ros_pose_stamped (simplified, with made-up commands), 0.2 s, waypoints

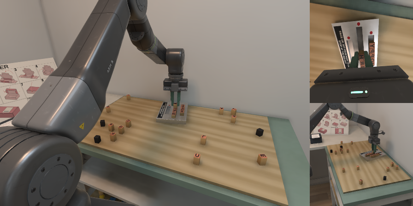R 703 -160 68, 0 0 -100, -1 -100 0, 17. Camera -87 -232 423, 89 20 -41, 20 -98 -4
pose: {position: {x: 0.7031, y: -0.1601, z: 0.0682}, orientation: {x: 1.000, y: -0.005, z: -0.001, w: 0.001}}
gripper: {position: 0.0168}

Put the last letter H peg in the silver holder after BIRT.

pose: {position: {x: 0.7021, y: -0.1602, z: 0.0564}, orientation: {x: 1.000, y: -0.002, z: 0.000, w: 0.001}}
gripper: {position: 0.0000}
